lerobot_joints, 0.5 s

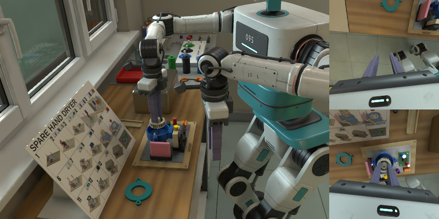R joints 91 21 -88 89 -89 92 -67, 474 -59 140, 0 0 -100, -69 -72 0, 20. L joints 115 60 -105 116 104 -91 39, 399 270 198, 0 0 -100, -26 -97 0, 40. Torso joints 305. Base. Camera 712 955 764, -22 -84 -50, -95 30 -8
{"right_j1.pos": 91.0, "right_j2.pos": 20.6, "right_j3.pos": -87.8, "right_j4.pos": 89.4, "right_j5.pos": -89.2, "right_j6.pos": 92.5, "right_j7.pos": -67.1, "right_grip.pos": 16, "left_j1.pos": 115.0, "left_j2.pos": 60.1, "left_j3.pos": -105.1, "left_j4.pos": 115.6, "left_j5.pos": 104.0, "left_j6.pos": -91.2, "left_j7.pos": 38.8, "left_grip.pos": 31, "t1.pos": 304.7, "forward.pos": 0.0, "left.pos": 0.0, "turn_left.pos": 0.0}

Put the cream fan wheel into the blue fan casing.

{"right_j1.pos": 89.4, "right_j2.pos": 20.5, "right_j3.pos": -88.9, "right_j4.pos": 89.2, "right_j5.pos": -90.8, "right_j6.pos": 91.0, "right_j7.pos": -62.6, "right_grip.pos": 10, "left_j1.pos": 114.1, "left_j2.pos": 60.3, "left_j3.pos": -105.5, "left_j4.pos": 115.9, "left_j5.pos": 103.0, "left_j6.pos": -90.3, "left_j7.pos": 38.9, "left_grip.pos": 31, "t1.pos": 312.6, "forward.pos": 0.0, "left.pos": 0.0, "turn_left.pos": 0.0}
